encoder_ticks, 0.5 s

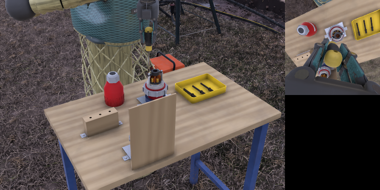R joints 106 54 91 119 -73 -97 -72, 612 -199 330, -2 3 -100, 67 74 0, 31. Torso joints 728. Base. Camera 1723 -943 913, -71 45 -54, 55 84 -2
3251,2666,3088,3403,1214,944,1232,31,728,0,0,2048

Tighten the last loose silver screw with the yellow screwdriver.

3213,2659,3131,3401,1202,906,579,22,729,0,0,2048
